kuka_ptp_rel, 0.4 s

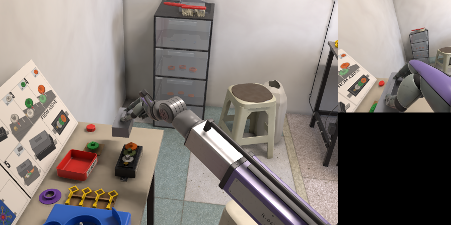R joints 30 107 134 -4 -44 71, 748 -375 143, 81 13 -58, 17 -99 1, 19, tips 15 18 121, 15 72 123, 7 32 70, -8 29 64, -17 31 56. Torso joints 363. Base. Camera 316 646 827, 22 -82 -52, -96 -28 3

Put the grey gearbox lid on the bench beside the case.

PTP_REL {A1 2.16, A2 -5.95, A3 25.2, A4 3.38, A5 5.70, A6 -3.08}
GRIP(3.9)
SET_thumb({thumb_x 1.2, thumb_y 8.3, thumb_z -2.6})
SET_index({index_x 1.2, index_y -7.9, index_z -2.5})
